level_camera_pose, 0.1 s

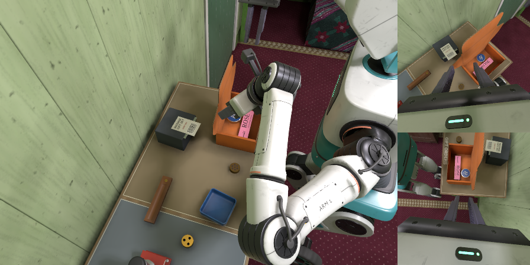R 162 596 830, -11 94 -32, -92 2 38, 28. L 70 604 520, -30 84 45, 78 -5 62, 60. Base. Camera 842, -4 81 59, 100 4 0
R541649457489594468408502538028 L517651380470584545578495562060 B500500500

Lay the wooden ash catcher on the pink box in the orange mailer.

L508652371479582552587492549060
